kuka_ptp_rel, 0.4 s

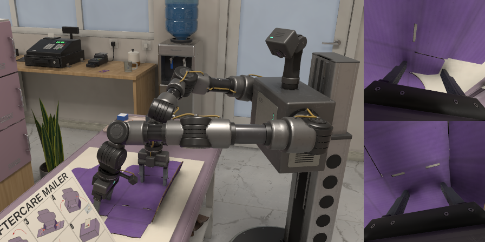R joints 103 -8 -113 67 -69 21 100, 569 33 20, 2 5 -100, -93 38 0, 80. L joints 95 2 -118 26 -65 28 101, 754 176 21, 22 -14 -96, 38 92 -5, 86. Torso joints 495. Base. Camera 629 1265 736, -13 -93 -36, -99 13 1

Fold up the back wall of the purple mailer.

R: PTP_REL {A1 0.03, A2 0.12, A3 0.08, A4 0.23, A5 0.01, A6 -0.10, A7 0.10}
L: PTP_REL {A1 0.80, A2 0.41, A3 2.02, A4 1.58, A5 -1.29, A6 -1.86, A7 0.05}
L: GRIP(85.9)
